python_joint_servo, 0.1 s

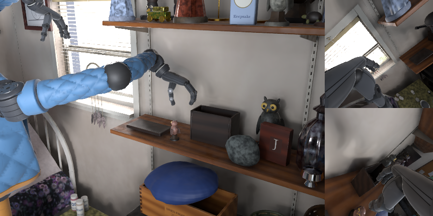R joints 111 51 -109 76 -122 92 -93, 582 -512 167, 1 -14 -99, 41 -90 14, 61, tips 17 8 124, 27 85 125, 6 86 124, -16 86 121. L joints 141 11 -84 88 104 -99 78, 366 -14 422, 0 0 -100, -100 0 0, 96, tips 17 13 122, 29 -106 123, 6 -107 125, -18 -107 121. Torso joints 663. Camera -473 -1193 563, 76 57 -32, 59 -81 -2
right.servo_j([1.937, 0.894, -1.909, 1.333, -2.126, 1.599, -1.619])
right.gripper.move(0.061)
right.move_thumb(0.017, 0.008, 0.124)
right.move_index(0.027, 0.085, 0.125)
right.move_middle(0.006, 0.086, 0.124)
right.move_ring(-0.016, 0.086, 0.121)
left.servo_j([2.467, 0.198, -1.464, 1.533, 1.811, -1.732, 1.367])
left.gripper.move(0.096)
left.move_thumb(0.017, 0.013, 0.122)
left.move_index(0.029, -0.106, 0.123)
left.move_middle(0.006, -0.107, 0.125)
left.move_ring(-0.018, -0.107, 0.121)
torso.move(0.663)

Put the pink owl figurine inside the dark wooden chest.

right.servo_j([1.918, 0.926, -1.896, 1.429, -2.105, 1.620, -1.532])
right.gripper.move(0.062)
right.move_thumb(0.017, 0.008, 0.123)
right.move_index(0.027, 0.086, 0.125)
